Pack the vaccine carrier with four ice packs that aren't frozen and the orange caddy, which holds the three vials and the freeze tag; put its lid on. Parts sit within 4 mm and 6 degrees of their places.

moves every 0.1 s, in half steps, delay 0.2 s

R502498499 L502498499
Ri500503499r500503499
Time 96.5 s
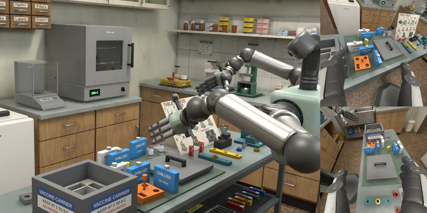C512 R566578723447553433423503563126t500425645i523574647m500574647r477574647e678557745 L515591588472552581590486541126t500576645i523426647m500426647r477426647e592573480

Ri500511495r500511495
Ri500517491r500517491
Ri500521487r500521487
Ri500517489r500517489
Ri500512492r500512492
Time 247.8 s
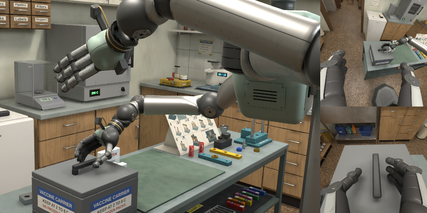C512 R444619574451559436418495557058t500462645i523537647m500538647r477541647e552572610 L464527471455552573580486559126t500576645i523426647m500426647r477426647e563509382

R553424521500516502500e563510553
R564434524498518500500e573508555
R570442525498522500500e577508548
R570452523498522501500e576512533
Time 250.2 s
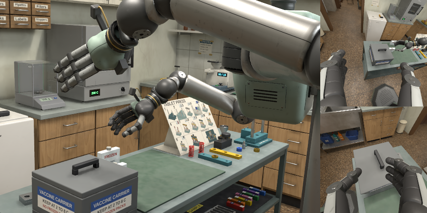C512 R470594585434559453440495580058t500462645i523537647m500538647r477537647e585579625 L464527471455552573580486559126t500576645i523426647m500426647r477426647e563509382

done
